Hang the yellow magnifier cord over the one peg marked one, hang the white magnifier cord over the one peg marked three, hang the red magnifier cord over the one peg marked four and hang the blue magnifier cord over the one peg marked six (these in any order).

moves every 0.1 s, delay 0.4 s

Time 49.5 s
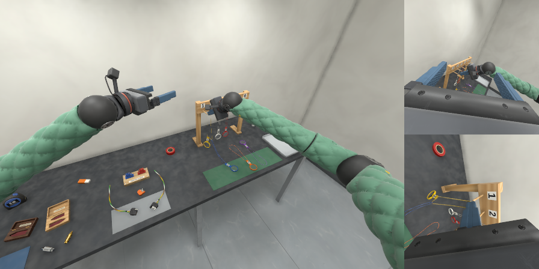C539 R510622449458565563464424554000e627605331 L466561387561507579579489439110e331611293

hold
hold
hold
hold
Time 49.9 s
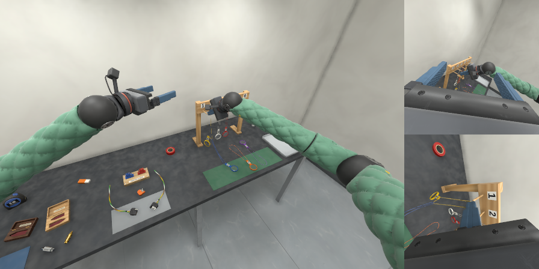C539 R510622449458565563464424554000e627605331 L466561387561507579579489439110e331611293

hold
hold
hold
hold
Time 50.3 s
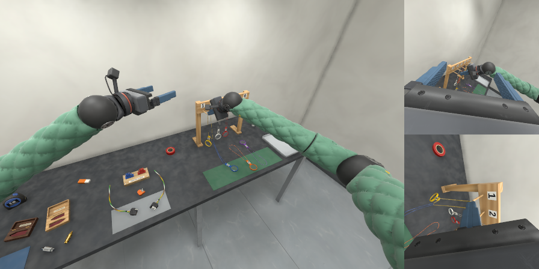C539 R510622449458565563464424554000e627605331 L466561387561507579579489439110e331611293

hold
hold
hold
hold
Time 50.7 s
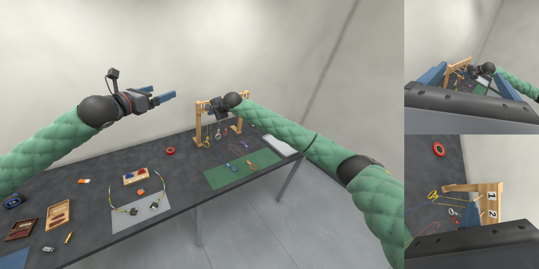C539 R510622449458565563464424554000e627605331 L466561387561507579579489439110e331611293

hold
hold
hold
hold
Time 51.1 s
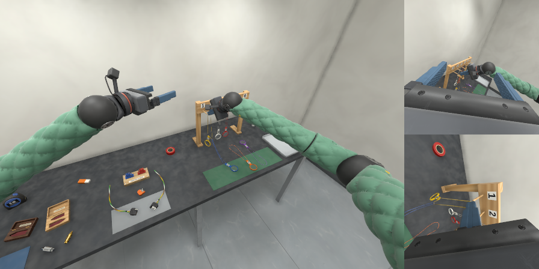C539 R510622449458565563464424554000e627605331 L466561387561507579579489439110e331611293

hold
hold
hold
hold
